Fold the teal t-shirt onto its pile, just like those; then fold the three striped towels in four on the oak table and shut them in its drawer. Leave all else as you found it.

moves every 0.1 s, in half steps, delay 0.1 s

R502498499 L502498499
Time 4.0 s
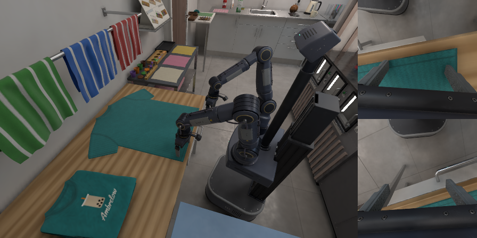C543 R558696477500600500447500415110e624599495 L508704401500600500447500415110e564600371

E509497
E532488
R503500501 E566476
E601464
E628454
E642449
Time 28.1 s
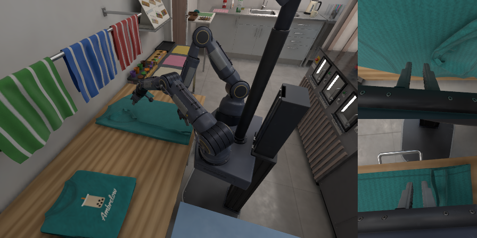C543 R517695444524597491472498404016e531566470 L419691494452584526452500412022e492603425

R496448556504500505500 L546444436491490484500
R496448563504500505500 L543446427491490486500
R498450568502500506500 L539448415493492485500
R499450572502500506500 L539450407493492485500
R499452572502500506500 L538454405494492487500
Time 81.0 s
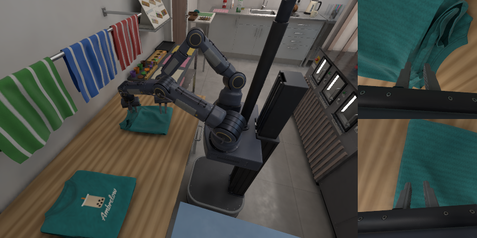C543 R474690465500596470401495484022e524573486 L423690469499598522401503483024e486606416

R500514490491534495500 L503514506505534503500
R501514492493530497500 L505514503504530501500
R501518496493522497500 L502516502502520502500
R501518496 L502516500502510500500
R502518500498504500500 L502516500
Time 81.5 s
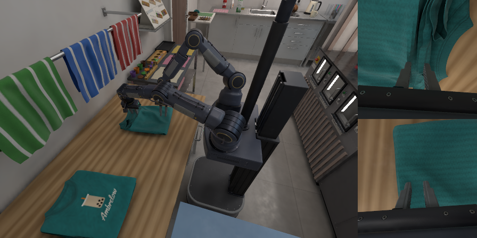C543 R474694463495593464401500513022e522575487 L423694471504597525401500514024e484613415

R502518498 L504518497
R502520500 L504518499500500502500
R502520500 L502518498
R500518500 L502516500
R502518500 L502516498
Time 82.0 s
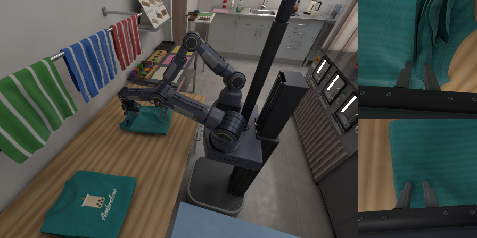C543 R474700463494593463401500516022e520579489 L423700471504597526401500516024e483617416

R502516498 L504514499
R502516500 L502514498
R502516498 L502514498
R502514500 L502512498
R502508500 L504508499
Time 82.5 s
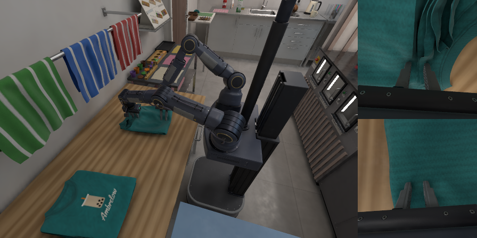C543 R474704463494593463401500516022e517582490 L423704471504597526401500516024e483620416

hold
hold
hold
R504504501502494500500 L503504491500494500500
R507504505504488497500 L506504483498488500500
R509504507506484497500 L507504477496484501500
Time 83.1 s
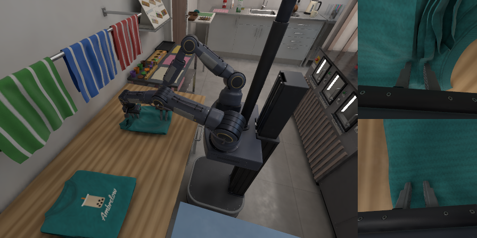C543 R474705463494593463401499515022e517583490 L423705471503597526401500515024e483620416

R511504508506482499500 L506504473496482499500
R511504508506480499500 L507504469496480499500
R512504510506480499500 L509504466496480501500
R512504510506476499500 L511504464494478501500
R512504512508476499500 L513504464494476499500e508470501
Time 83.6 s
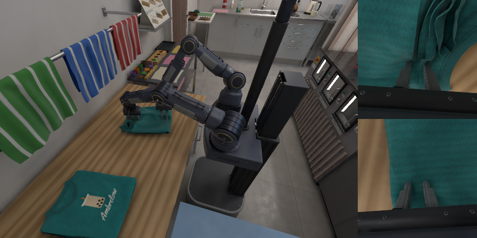C543 R475705465499594466400499501022e517583488 L424705466500597524400500501024e483611413

R510504513508474499500 L512504462494474499500e510470502
R508504513508474499500 L514504461494472499500
R506504513508472499500 L514504459494470499500
R506504515508470501500 L516504459494470499500
R504504514508470501500 L518504457493472497500
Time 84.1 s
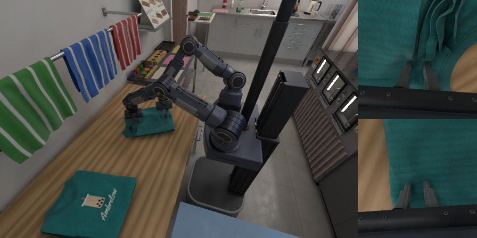C543 R477705468506596472403499477022e516583486 L427705456495598519403500476024e486602413

R502504514508470501500 L520504457493470497500
R500504512510468502500 L522504456493470497500
R498504514510468502500 L522504458493470497500
R496504513509470503500 L522504458495470497500
R494504511509470503500 L522504460495468497500
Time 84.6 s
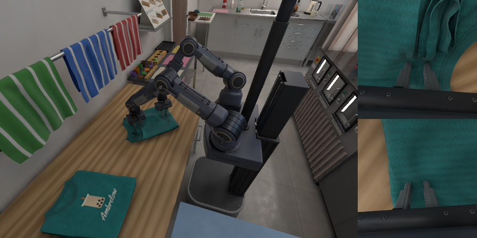C543 R477705471510598481413500451022e515583484 L431705447493599513412500452024e489595413

R493504509509470503503 L524504460493468497500
R493504509507470505503 L526504460493470497500
R491504509507470505503 L529504461495470495500
R489504508507472505503 L527504466495470495500
R487504506507472505503 L527504466495472495500
